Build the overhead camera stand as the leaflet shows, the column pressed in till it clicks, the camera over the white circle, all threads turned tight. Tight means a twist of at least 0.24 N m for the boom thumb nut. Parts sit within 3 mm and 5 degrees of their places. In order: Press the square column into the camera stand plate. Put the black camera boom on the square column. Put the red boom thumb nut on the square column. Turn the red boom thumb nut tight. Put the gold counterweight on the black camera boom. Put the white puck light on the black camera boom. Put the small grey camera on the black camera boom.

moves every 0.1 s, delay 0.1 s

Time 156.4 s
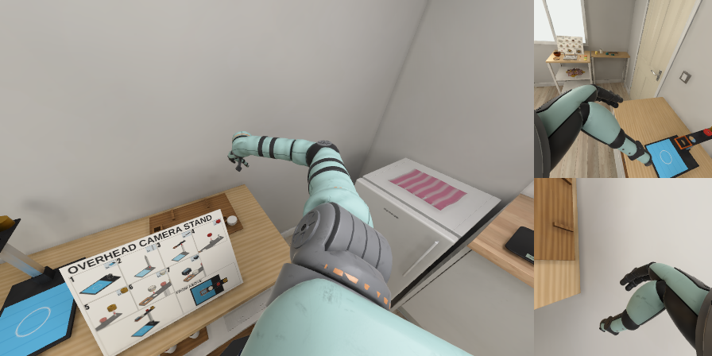C537 R467618422522585548408501540062t512502604i518577605m503577606e541565357 L366531219465565567582487556081t513510603i518411604m503411605e444495142 E440537

R490538466498472501500
R493539465499472501500
R495540464499472501500
R496540463499472501500
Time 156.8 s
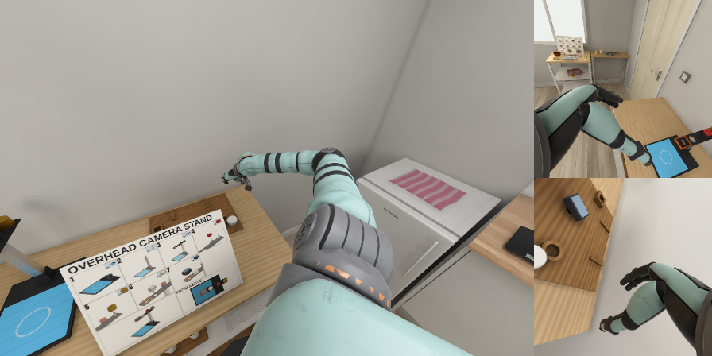C537 R463634409503586552400501504062t512502604i518577605m503577606e545570356 L366531219465565567582487556081t513510603i518411604m503411605e443495142 E440537

R497539464499473500500
R498536468499475500500
R498531472499478501500
R498522478499483501500
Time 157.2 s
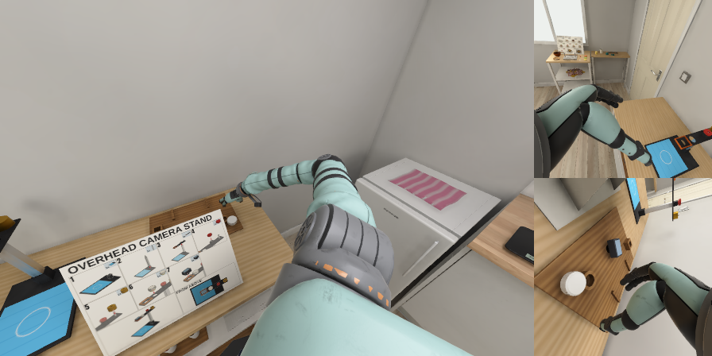C537 R461652395483586547406501465062t512502604i518577605m503577606e545579353 L366531219465565567582487556081t513510603i518411604m503411605e444495142 E440537

R499514486500489501500
R500506492500494500500
hold
hold
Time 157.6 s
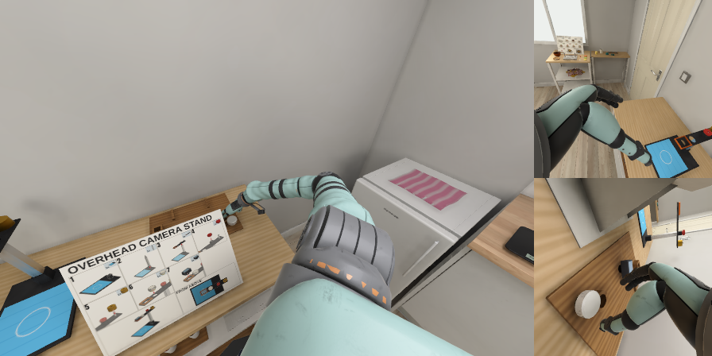C537 R460658389476587544412500452062t512502604i518577605m503577606e545585351 L366531219465565567582487556081t513510603i518411604m503411605e443495142 E440537

hold
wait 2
R500498500
hold
R500498500
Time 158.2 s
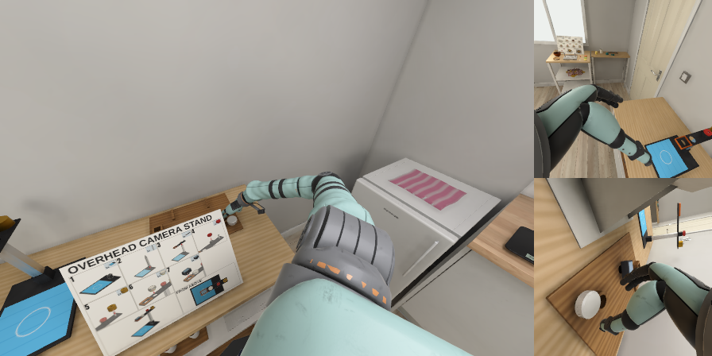C537 R460657390476587544412500452062t512502604i518577605m503577606e545585351 L366531219465565567582487556081t513510603i518411604m503411605e443495142 E440537

hold
hold
R500505501
R500512503
R499518504
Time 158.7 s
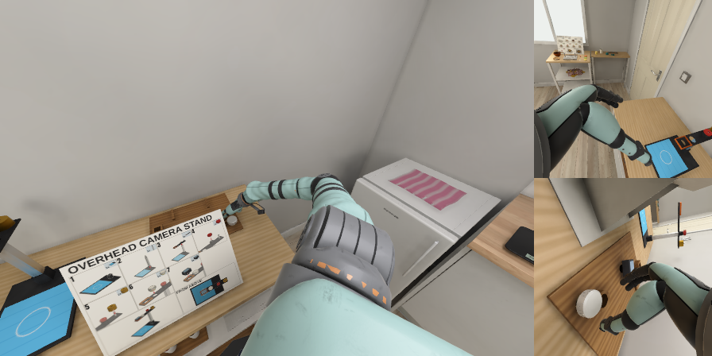C537 R460662391476587544412500452062t512502604i518577605m503577606e543588350 L366531219465565567582487556081t513510603i518411604m503411605e443495142 E440537

R498522505
R497521505
R498518504501500500500t500503500i500497500m501497500
R499512502t500509500i500492500m501492500
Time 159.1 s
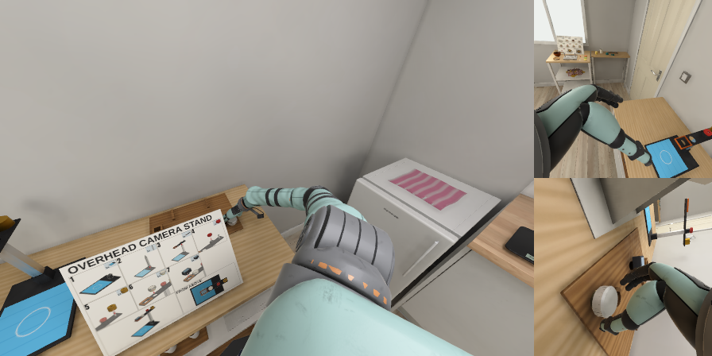C537 R459670393475587543413500451061t512503604i518576605m503576606e537597347 L366531219465565567582487556081t513510603i518411604m503411605e444495142 E440537

R499507501t500513500i500488500m500488500
R500503500t500512500i500488500m500488500
Rt500511500i500488500m500487500
Rt501499500i500499500m500495500
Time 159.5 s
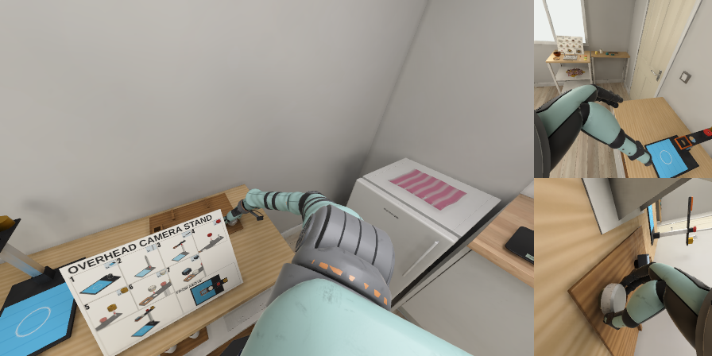C537 R458673394476586544413500452042t512511605i518566606m503565606e536599346 L366531219465565567582487556081t513510603i518411604m503411605e444495142 E440537

Rt501505500i500498500m500500499
Rt502512499i499496499m500500498
Rt502515498i499493499m500498498
hold
Rt501514498i500491499m500494499
Rt501513498
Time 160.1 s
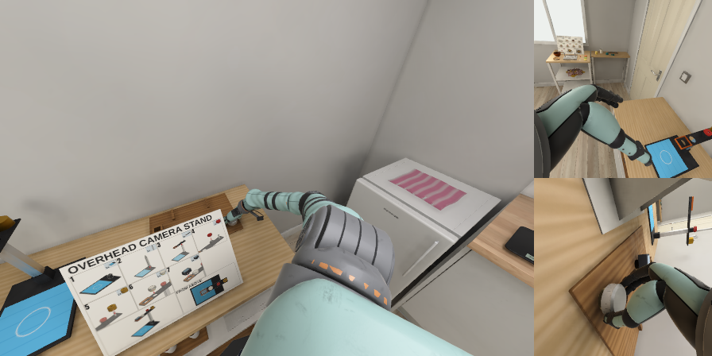C537 R458673394476586544412500452042t512511604i518566606m503565605e536599346 L366531219465565567582487556081t513510603i518411604m503411605e443495142 E440537

hold
R500496499
R500487500
R500475500
R501460500
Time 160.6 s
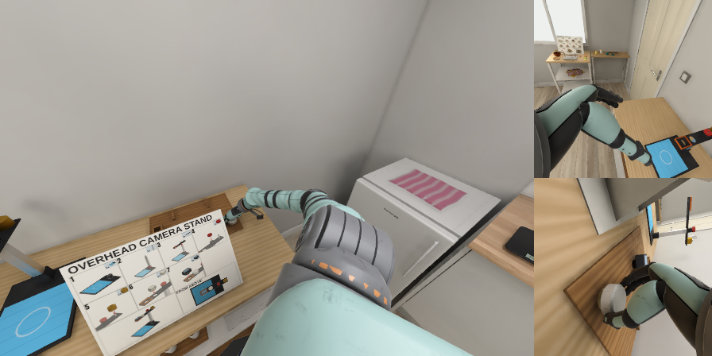C537 R458665394476586544412500452041t512511604i518566606m503564605e538595347 L366531219465565567582487556081t513510603i518411604m503411605e444495142 E440537

R501447499e518460516
R500440498e517453516
R500438498
R500441499
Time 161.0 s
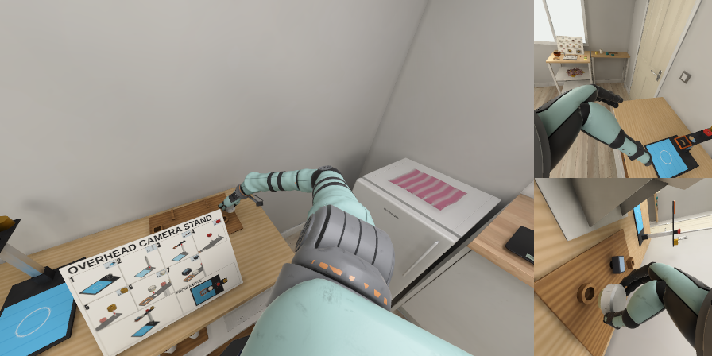C537 R458640394476586545412500452041t512511604i518566606m503564605e546576354 L366531219465565567582487556081t513510603i518411604m503411605e443494142 E440537

R500447499
R500460499
R500473499
R500485500
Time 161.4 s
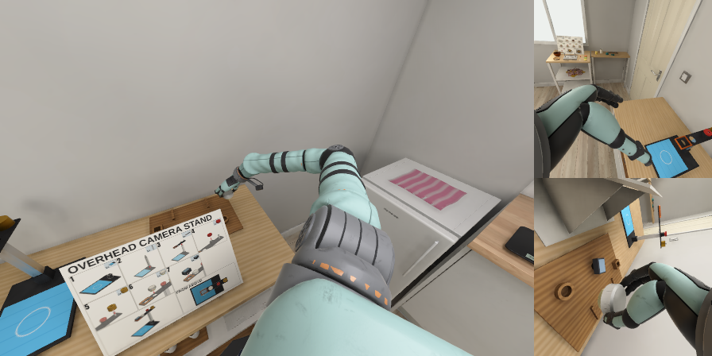C537 R458625394476586544412500452041t512511604i518566606m503564605e549564355 L366531219465565567582487556081t513510603i518411604m503411605e444495142 E440537

hold
hold
hold
B501501504
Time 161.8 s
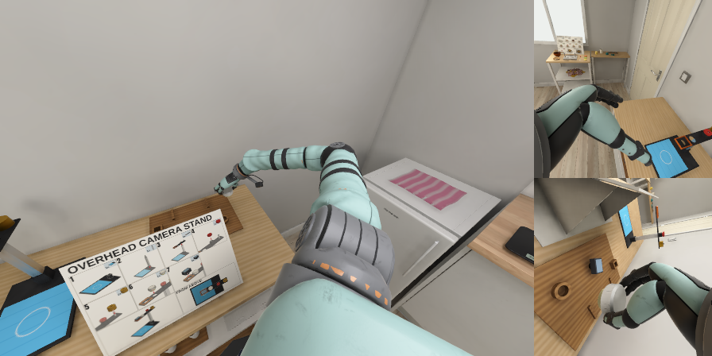C537 R458625394476586544412500452041t512511604i518566606m503564605e549564355 L366531219465565567582487556081t513510603i518411604m503411605e444495142 E440537

B503503517
B506506534
B509509548
B511512558
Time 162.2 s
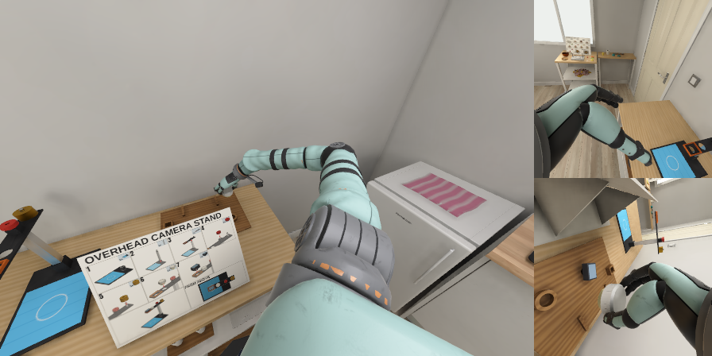C537 R458625394475586544412500452041t512511604i518566606m503564605e547564355 L366530219464565567582488556081t513510603i518411604m503411605e442495141 E440537

B511513563
B511512561
B510510553
B507507540
